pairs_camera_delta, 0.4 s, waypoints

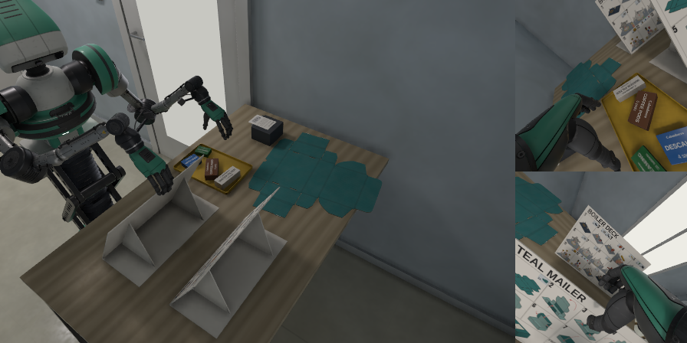R -313 32 1156, -8 69 72, 86 41 -30, 59, tips 15 10 125, 21 84 126, 4 84 125, -12 85 122, -28 86 109. L -184 -171 1587, 1 72 69, -82 -39 42, 96, tips 15 12 123, 21 -106 124, 4 -106 125, -13 -107 122, -28 -104 102. Base. Camera 1931, -1 -73 -69

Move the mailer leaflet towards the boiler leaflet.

R: position x=-4 y=+27 z=+32 rotation rx=+2.8 ry=-2.6 rz=+3.5 grip=-11 thumb thumb_x=+0 thumb_y=+10 thumb_z=-1 index index_x=+0 index_y=-6 index_z=-1 middle middle_x=+0 middle_y=-4 middle_z=-1 ring ring_x=+0 ring_y=-6 ring_z=+0 little little_x=+0 little_y=-4 little_z=+0 | L: position x=+0 y=+0 z=+0 thumb thumb_x=+0 thumb_y=+0 thumb_z=+0 | base forward=+0 left=+0 turn_left=+0.0
